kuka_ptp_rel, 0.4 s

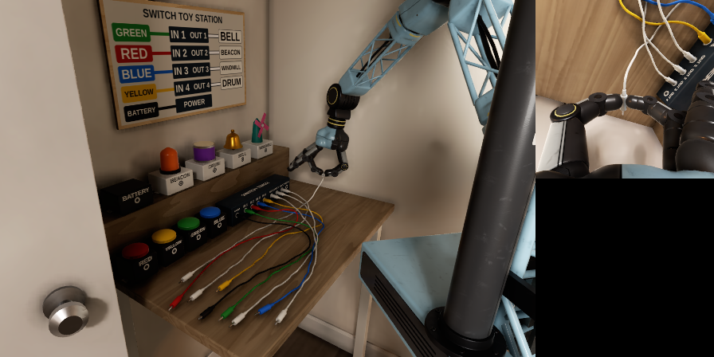R joints 13 39 24 99 -9 41 -59, 763 103 106, 6 17 -98, 32 93 18, 4, tips 0 -16 158, 30 118 163, 0 11 160, -30 112 167. Torso joints 438. Base. Camera -346 504 528, 92 -17 -35, -18 -98 0

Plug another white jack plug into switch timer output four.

PTP_REL {A1 4.21, A2 3.45, A3 6.22, A4 -2.95, A5 -1.55, A6 4.20, A7 -15.21}
GRIP(0.0)
SET_thumb({thumb_x 0.0, thumb_y 1.2, thumb_z -1.8})
SET_index({index_x 0.0, index_y -2.4, index_z 1.1})
SET_middle({middle_x 0.0, middle_y -2.0, middle_z -2.8})
SET_ring({ring_x 0.0, ring_y -2.3, ring_z 1.8})
